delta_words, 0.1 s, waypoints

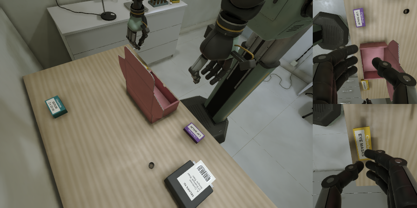R -50 471 691, 1 100 1, -81 1 -58, 2, tips 0 -11 145, 23 8 147, 0 9 146, -23 9 146. L 172 311 321, 0 100 1, -90 0 -43, 26, tips 0 22 144, 23 -21 146, 0 -21 147, -23 -21 147. Base. Camera 625, 8 82 56, 100 -10 0

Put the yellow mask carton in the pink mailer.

R right 1 down 13 away 1 tipaway 0 open 27t500486500i500515500m500515500r500515500 L right 0 tipleft 1 close 1t500500500i500500500m500500500r500499500
